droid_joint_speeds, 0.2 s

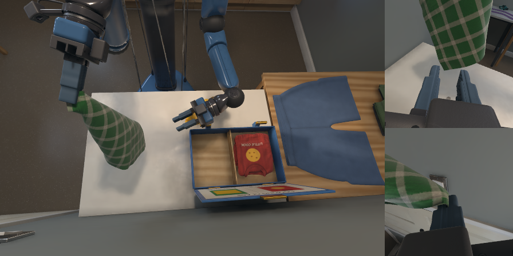R joints -27 27 135 -40 -102 -90, 567 -130 602, 86 -28 -43, 47 8 88, 2. L joints 10 1 90 76 -80 -86, 514 75 273, 34 -91 -24, -94 -34 0, 27. Torso joints 832. Base. Camera 751 64 947, -31 9 -95, 6 100 7

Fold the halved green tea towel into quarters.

[0.16, -0.07, 0.20, 0.46, -0.01, -0.20, 1.00, 0.00, 0.00, 0.00, 0.00, 0.00, 0.00, 0.72, 0.000, 0.000, 0.000, 0.00]
